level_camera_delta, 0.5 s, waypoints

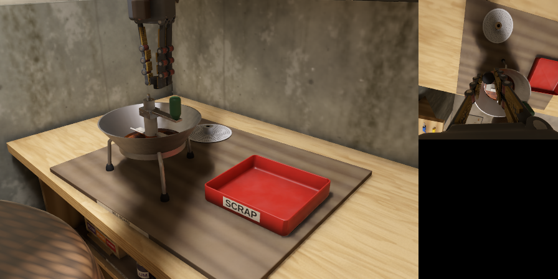R -122 203 814, 0 100 -1, 89 0 -45, 29. Camera 405, -1 40 91, 100 2 0

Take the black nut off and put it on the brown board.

R499595563502497500489
